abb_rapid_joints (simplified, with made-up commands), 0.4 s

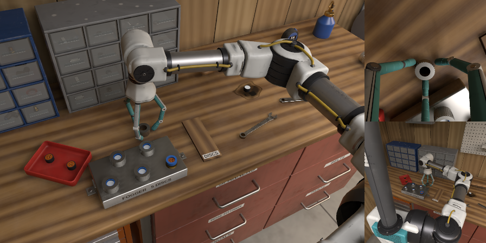R joints 96 16 -87 85 90 -93 -125, 651 21 12, 0 0 -100, -97 -25 0, 48, tips 0 -30 200, 26 15 199, -26 15 199. Torso joints 279. Camera 64 313 725, 56 -42 -72, -57 -82 4
MoveAbsJ [95.6,15.6,-87.1,84.9,89.6,-92.8,-125.3], v10, fine, tool0;
g_MoveTo 48.0;
Set_thumb [0.0,-30.5,199.7];
Set_index [26.4,15.0,199.3];
Set_middle [-26.1,15.5,199.4];
Set_torso [278.8];

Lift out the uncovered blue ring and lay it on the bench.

MoveAbsJ [97.9,15.6,-85.3,85.3,91.6,-95.5,-124.7], v80, fine, tool0;
g_MoveTo 48.2;
Set_thumb [0.0,-30.5,199.9];
Set_index [26.0,14.6,199.3];
Set_middle [-26.4,15.5,199.4];
